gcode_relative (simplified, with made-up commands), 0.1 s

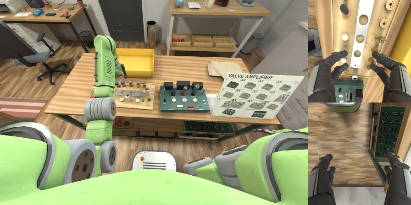R 217 -594 868, 0 0 -100, 100 3 0, 126, tips 18 -74 147, 18 74 147, -18 74 147, -18 -74 147. L 578 238 931, 3 -6 -100, 99 11 2, 58, tips 18 37 146, 18 -37 147, -18 -37 146, -18 37 146. Base. Camera 100 2 1459, 52 2 -86, 4 -100 0

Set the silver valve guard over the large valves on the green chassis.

T2 G91 G1 X0.1 Y14.6 Z-15.4 A0.1 B0.4 C-2.2 S58.3
